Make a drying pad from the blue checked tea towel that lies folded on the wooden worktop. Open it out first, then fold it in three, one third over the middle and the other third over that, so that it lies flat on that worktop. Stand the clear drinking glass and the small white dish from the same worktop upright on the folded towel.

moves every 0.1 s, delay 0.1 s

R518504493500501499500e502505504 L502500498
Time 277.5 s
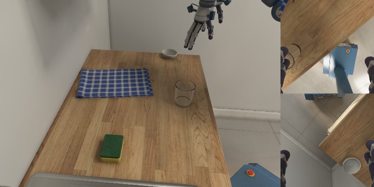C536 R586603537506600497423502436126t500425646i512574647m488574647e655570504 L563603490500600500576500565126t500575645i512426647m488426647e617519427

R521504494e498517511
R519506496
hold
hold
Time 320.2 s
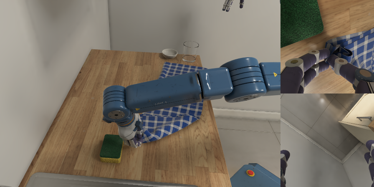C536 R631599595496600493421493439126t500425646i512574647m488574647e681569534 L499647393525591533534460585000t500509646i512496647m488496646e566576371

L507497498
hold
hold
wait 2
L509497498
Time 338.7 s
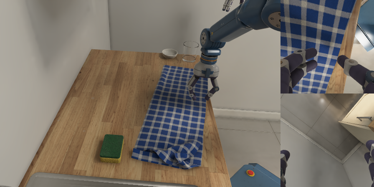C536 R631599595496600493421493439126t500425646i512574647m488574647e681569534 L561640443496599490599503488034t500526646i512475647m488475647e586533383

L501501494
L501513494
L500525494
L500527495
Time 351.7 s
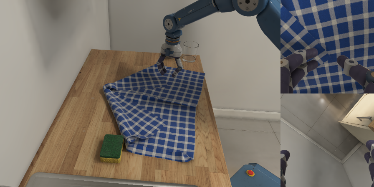C536 R631599595496600493421493439126t500425646i512574647m488574647e681569534 L534640486500600500585500447032t500526645i512476646m488476647e587541432

L500498498500500500500
hold
hold
hold
L494507495
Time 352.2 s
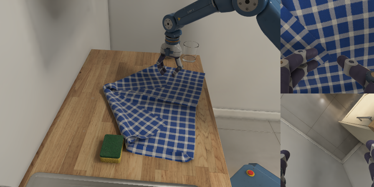C536 R631599595496600493421493439126t500425646i512574647m488574647e681569534 L533640486500600500585500447032t500526645i512476646m488476647e587541432

L487515492
L484521490501500501500
L484521491
L490517493
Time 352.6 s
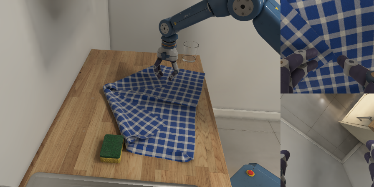C536 R631599595496600493421493439126t500425646i512574647m488574647e681569534 L529645485500600500585500447032t500526645i512476646m488476647e583545432

L496512495
hold
hold
hold
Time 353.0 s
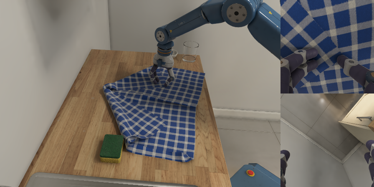C536 R631599595496600493421493439126t500425646i512574647m488574647e681569534 L526651483499600501584501446032t500526645i512476646m488477647e580549432

hold
L501500497m500499500
hold
Lt500499500
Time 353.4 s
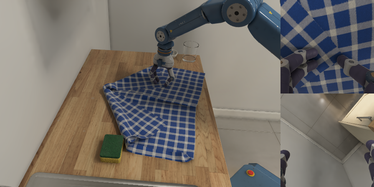C536 R631599595496600493421493439126t500425646i512574647m488574647e681569534 L526651483499600501584501446032t500526645i512476646m488477647e580549432

hold
Lt500499501
hold
Lt500495500i500505500m500504500
Lt500494500
Lt500494500m500505500
Lt500495500i500505500m500505500
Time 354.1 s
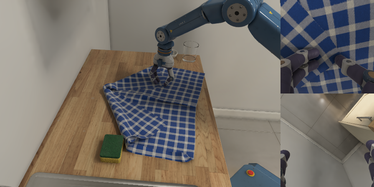C536 R631599595496600493421493439126t500425646i512574647m488574647e681569534 L526651483499600501584501446024t500521646i512479646m488479647e580549432

Lt500495500i500505500m500505500
Lt500495500i500505500m500505500
Lt500495500i500505500m500505500
Lt500495500i500505500m500505500
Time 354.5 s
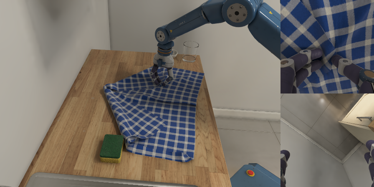C536 R631599595496600493421493439126t500425646i512574647m488574647e681569534 L526651483499600501584501446014t500515646i512484647m488484647e580549432

Lt500495500i500505500m500505500
Lt500495500i500505500m500506500
Lt500494500i500505500m500506500
Lt500494500i500506500m500507500
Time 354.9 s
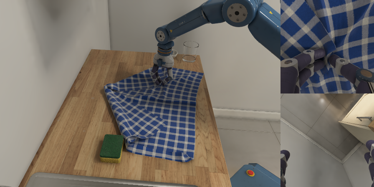C536 R631599595496600493421493439126t500425646i512574647m488574647e681569534 L526651483499600501584501446005t500511646i512489647m488488647e580549432

Lt500498499i500506499m500507499
Li500507499m500506499
Li500508499m500503499
Lm500502499
Lt500494498i500504498m500505498
Lt500490496i500506497m500509497
